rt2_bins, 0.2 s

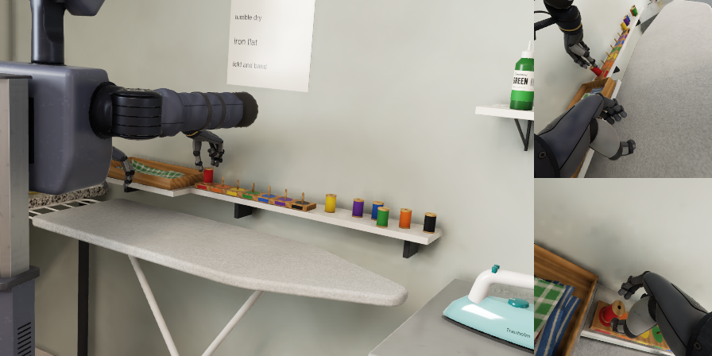R 682 -93 1047, 19 -5 -98, 92 -35 20, 44, tips 15 17 125, 23 76 125, 6 76 125, -10 40 66, -21 39 60. L 508 134 982, 5 -7 -100, -49 87 -9, 45, tips 15 -17 124, 21 -77 125, 4 -76 126, -13 -78 122, -28 -79 109. Base. Camera -1102 -988 1403, 92 36 -19, 37 -93 7

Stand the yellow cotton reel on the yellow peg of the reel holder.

0 128 126 141 128 128 128 139 128 128 128 128 128 128 128 128 128 128 128 128 128 128 128 128 128 128 128 128 128 136 128 128 128 128 128 128 128 128 128 128 128 128 128 128 128 128 128 128
